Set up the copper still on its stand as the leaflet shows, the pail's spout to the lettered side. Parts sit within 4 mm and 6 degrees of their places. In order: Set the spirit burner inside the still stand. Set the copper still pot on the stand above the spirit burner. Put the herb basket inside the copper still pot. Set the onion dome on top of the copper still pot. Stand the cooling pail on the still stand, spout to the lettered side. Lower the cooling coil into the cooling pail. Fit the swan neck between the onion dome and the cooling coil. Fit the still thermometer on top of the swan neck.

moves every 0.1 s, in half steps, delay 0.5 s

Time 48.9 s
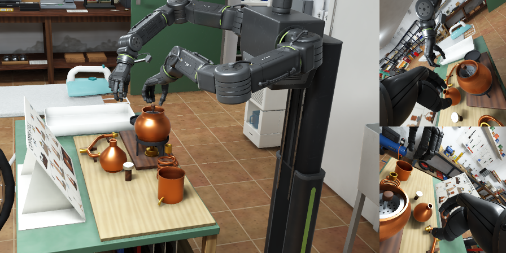C523 R446651673500600497473497404035t513515604i520563605m505563605r492534556l482533550e496581754 L479640641495600504579506439022t513478604i518443605m503443605r489443602l477441592e533595560

R499558462500480502500 L521466363
L521466365500500502500e591484464
R502514496 L521468365e587486471
L521468365e579484477
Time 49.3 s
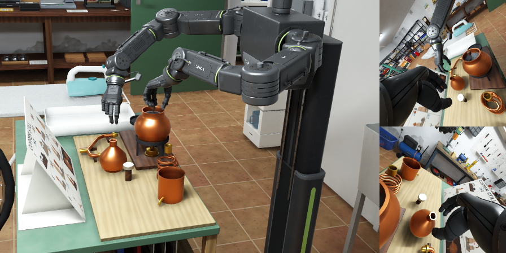C523 R443666655501600499494499400035t513515604i520563605m505563605r492534556l482533550e486592734 L482635618495600504579507439022t513478604i518443605m503443605r489443602l477441592e549590545

L519470365
L517468369500500500500
L515472383
L514478407500500502500
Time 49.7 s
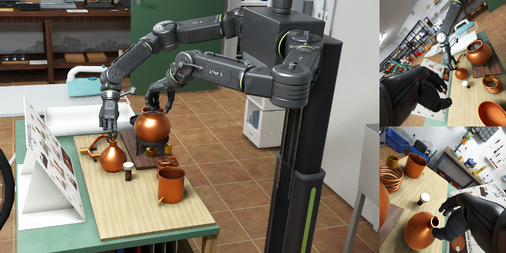C523 R442675648501600500505500400035t513515604i520563605m505563605r492534556l482533550e485602721 L485629595494600505579508439022t513478604i518443605m503443605r489443602l477441592e566587537

L512484438
L507490468
hold
L502498498
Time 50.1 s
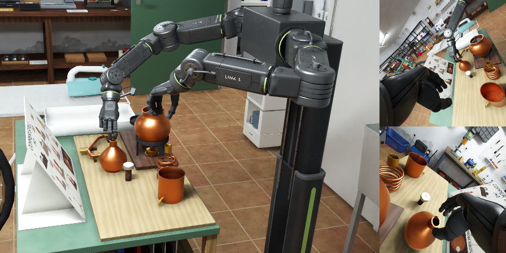C523 R442676648500600500505500400035t513515604i520563605m505563605r492534556l482533550e485602721 L488624573494600505579508439022t513478604i518443605m503443605r489443602l477441592e578585534

hold
hold
hold
hold
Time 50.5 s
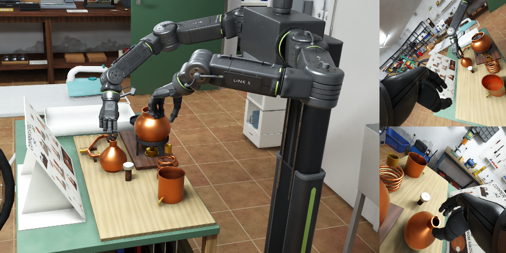C523 R442676648500600500505500400035t513515604i520563605m505563605r492534556l482533550e485602721 L490622562493600506579509439022t513478604i518443605m503443605r489443602l477441592e583585533

hold
L502498504
R502498504 L502498506
R502498506
hold
L502498504
hold
R502498502
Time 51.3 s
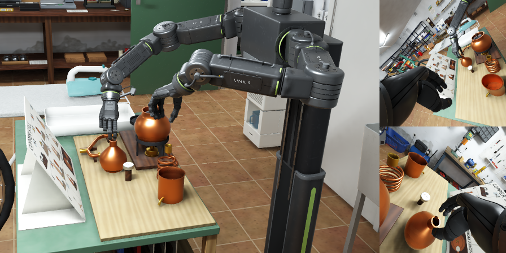C523 R442676648500600500505500400035t513515604i520563605m505563605r492534556l482533550e485602721 L490622562493600505579509439022t513478604i518443605m503443605r489443602l477441592e583585533

hold
R502506500
R500518498
R500530498
R500536498
R502532500
R502520502e501508486
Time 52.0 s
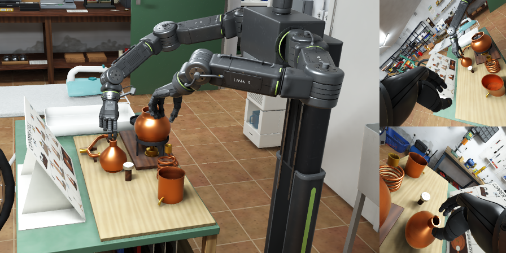C523 R442676649500600500505500400035t513515604i520563605m505563605r492534556l482533550e485602721 L490622563493600505579509439022t513478604i518443605m503443605r489443602l477441592e583585533

Re500500490
hold
hold
hold
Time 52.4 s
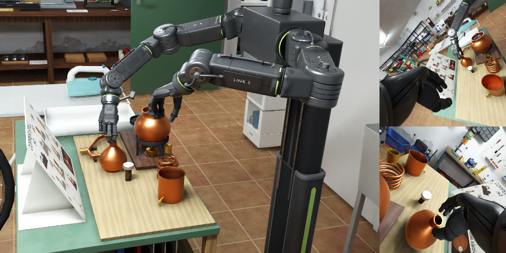C523 R442680648501600500505500400035t513515604i520563605m505563605r492534556l482533550e486605719 L490622563493600505579509439022t513478604i518443605m503443605r489443602l477441592e583585533

hold
hold
Rt500505500i499495500m500495500
Rt500511500i500490500m500489500
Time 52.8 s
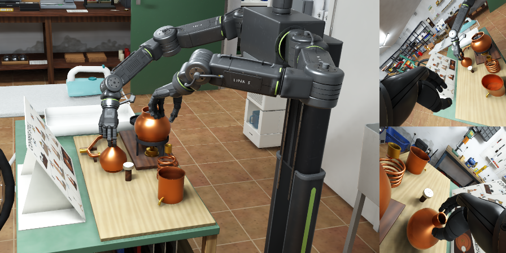C523 R441683648500600500505500400035t513515604i520563605m505563605r492534556l482533550e486606718 L490622563493600505579509439022t513478604i518443605m503443605r489443602l477441592e583585533

Rt500512500i500489500m500489500
Rt500504500i500496500m500497500
Rt501506498i499498499m500499499r500500499l500500499
Rt502518493i498493497m500494496r500500497l500500498
Rt503526488i498488495m500488494
Rt503524490i498487496l500500498
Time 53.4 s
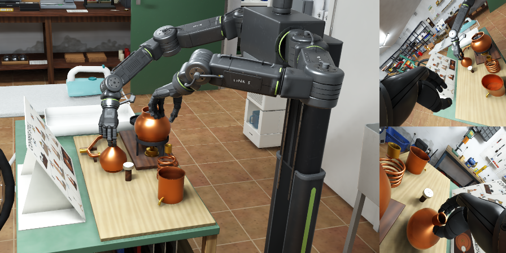C523 R441683648500600500505500400022t513522604i520557605m505556605r492534556l482533550e486606718 L490622563493600505579509439022t513478604i518443605m503443605r489443602l477441592e583585533

R502486502t503525490i498485496m499487495r500500498l501500498
R504464502r500500498
R502432502r500500498l501500498
R502402502i498485495r500500498l500500498
R504376504
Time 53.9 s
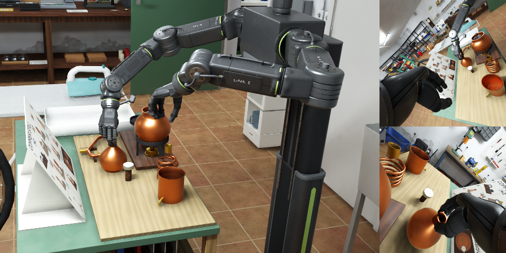C523 R441683648500600500505500400017t513526603i520557605m505555604r492534553l482533549e486606718 L489622563493600505579509439022t513478604i518443605m503443605r489443602l477441592e583585533

R506360504r500500498l500500498e491420530
R508354508e497414534
R514352511e499414532
R525354517e508422540
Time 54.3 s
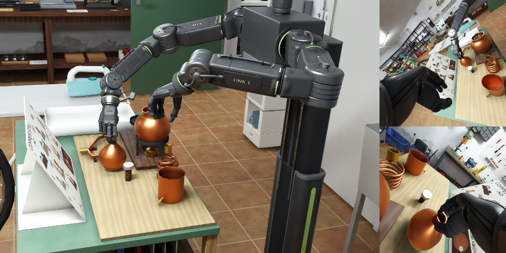C523 R442678648500600500505500400016t513526604i520556605m504554605r492534551l483533546e485603720 L489622563493600505579509439022t513478604i518443605m503443605r489443602l477441592e583585533

R535356525t502525490r500501499l500501499e516424549
R552368538e522432559
R570384551e533436573
R589412565
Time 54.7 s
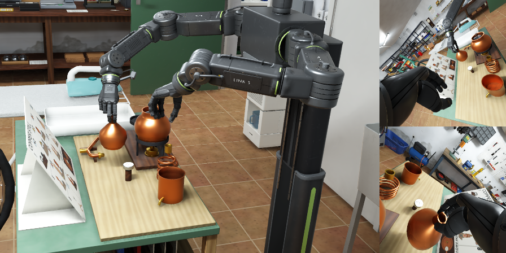C523 R442657648500600500505500400016t513526604i521556605m504554605r492533549l482533544e484591726 L489622563493600505579509439022t513478604i518443605m503443605r489443602l477441592e583585533

R603442576r499501499l500501499
R611468582
R609488582
R595504568
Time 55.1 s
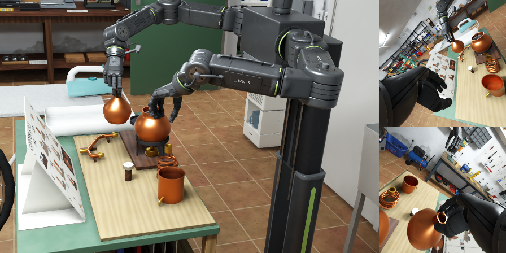C523 R446634651499600499504499400016t513526604i521556605m504554605r492534548l482534543e486577734 L489622563493600505579509439022t513478604i518443605m503443605r489443602l477441592e583585533

R568520549e542512554
R543534528e523512529
R521546513e506514510
R510544506e498514500
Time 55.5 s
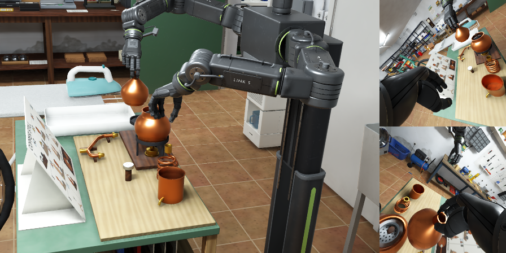C523 R462623663499600499504499400016t513526604i521556605m504554605r491535547l482535543e495571751 L490622563493600505579509439022t513478604i518443605m503443605r489443602l477441592e583585533

Re496510496
hold
hold
Rt501524490r500501500
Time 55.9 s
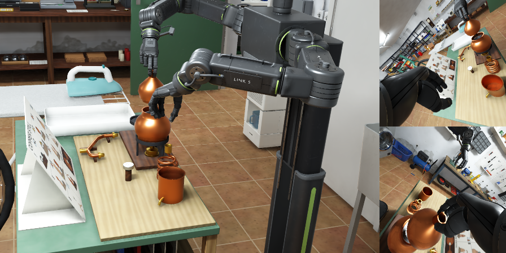C523 R474625672499600499504499400016t513526604i521556605m504554605r491535547l482535542e503574762 L490622563493600505579509439022t513478604i518443605m503443605r489443602l477441592e583585533

hold
hold
hold
hold
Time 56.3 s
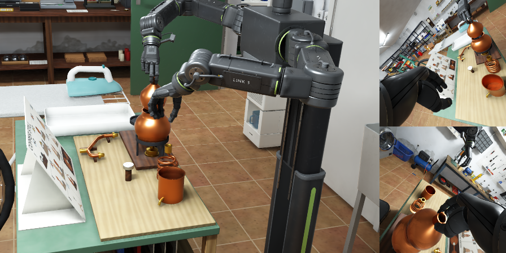C523 R475631672500600500505500400016t513526604i521556605m504554605r491535547l482535542e503575762 L489622563493600505579509439022t513478604i518443605m503443605r489443602l477441592e583585533

R500506498
R500514496498500498500
R500518496
R500520498498500498500
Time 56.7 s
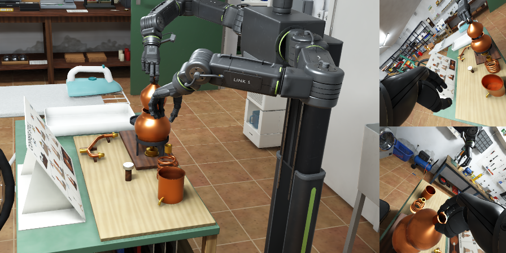C523 R475631673500600500505500400016t512526604i521555605m504554605r491536547l482535542e503575762 L489622563493600505579509439022t513478604i518443605m503443605r489443602l477441592e583585533

R500520500
R502520500
hold
hold
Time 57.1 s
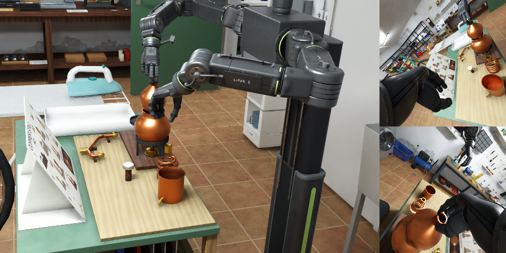C523 R475632672501600499505499400016t512526604i521555605m504554605r491536547l482535542e503576762 L490622563493600505579509439022t513478604i518443605m503443605r489443602l477441592e583585533

hold
hold
Rt503524489i497485494
hold
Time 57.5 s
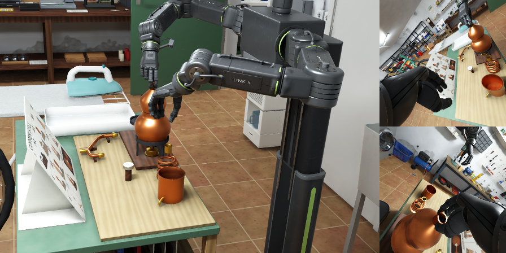C523 R475636672502600499505498400016t512526604i521555605m504554605r491536547l482535542e502577761 L489622563493600505579509439022t513478604i518443605m503443605r489443602l477441592e583585533

hold
R502502502t502519493i498487496m500489496
Rt502512498i499499501m501495498r500498503l500499501
Rt501491503i500516503m501507502r500495521l503495510
Rt500474502i499526501m500526502r498514548l502499532
Rt499467499i498528498m499531501r497546552l498523546
Rt501474497i498519497r498559533l490553534
Rt501485496i499510497m499513498l492550514
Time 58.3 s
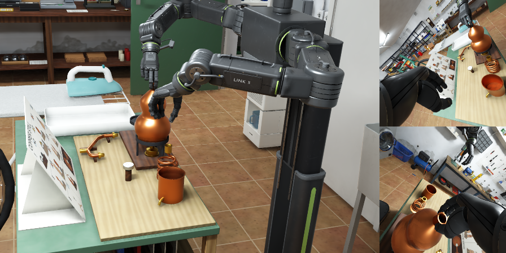C523 R475636672501600499505498400016t512525604i520555605m504554605r491536547l482535542e502578761 L490622563493600505579509439022t513478604i518443605m503443605r489443602l477441592e583585533

Rm499507499l498531498
Rt500497499r500506498l501511496
Rt500499500r500502499l501506497
hold
